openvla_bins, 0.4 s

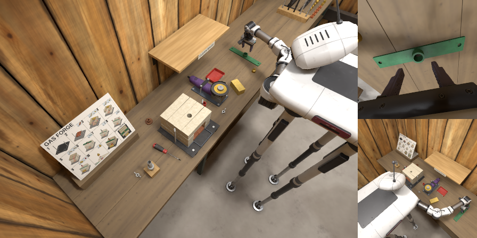R 555 -579 1714, 19 36 91, -71 -59 39, 63. Base. Camera 1252, -1 -53 -85

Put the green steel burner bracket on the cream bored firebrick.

133 143 169 128 130 127 147 128 128 128
